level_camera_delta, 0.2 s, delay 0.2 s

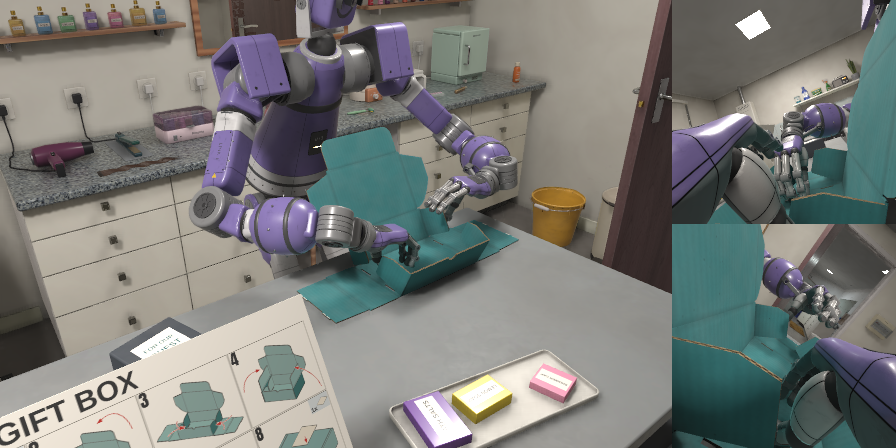R 115 604 1029, 29 94 18, 78 -35 52, 24, tips 16 29 123, 21 67 125, 4 68 125, -13 68 122. L 220 537 1138, -66 66 -35, 39 70 59, 96, tips 16 15 122, 21 -106 124, 4 -106 126, -13 -107 122. Base. Camera 1467, -1 44 90, 100 3 0

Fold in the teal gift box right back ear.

R497514499500500501531t497469501i500500500m500500500r500500500 L441516480499506501500t498496501i500500500m500500500 B500500500
